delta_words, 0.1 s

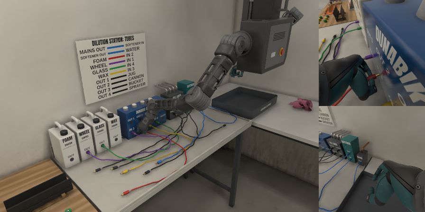R 589 534 1780, -15 89 -44, -74 20 64, 11, tips 17 29 106, 18 65 108, 7 43 74, -10 40 66. L -129 756 1362, -4 87 49, 67 -34 66, 1, tips 18 -35 105, 18 -57 107, 6 -45 63, -11 -43 56. Base. Camera 789, -1 39 92, 100 3 0

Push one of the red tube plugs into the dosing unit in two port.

R right 0 open 1t500500500i500500500m500500500r500500500 L left 1 away 1 close 1t501493497i502508496m500499499r500500500
